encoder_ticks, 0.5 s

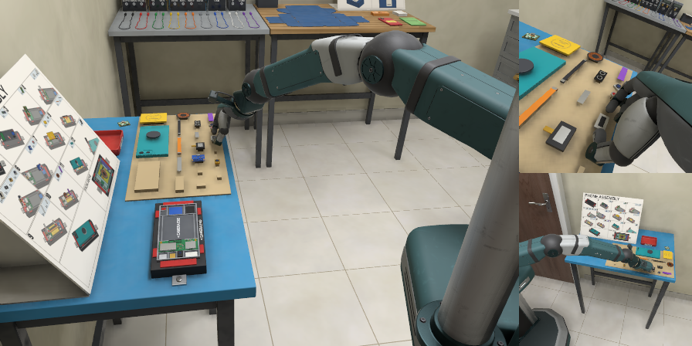R joints -46 72 47 18 37, 594 607 11, -13 39 -91, 95 31 -1, 17, tips 17 24 107, 17 69 107, 7 44 74. Torso joints 600. Base. Camera -397 342 542, 84 12 -53, 16 -99 3
1520,2862,2588,2254,2466,17,17,24,107,17,69,107,7,44,74,600,0,0,2048

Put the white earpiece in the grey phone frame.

1520,2862,2588,2254,2466,7,17,29,107,18,59,108,7,44,74,600,0,0,2048
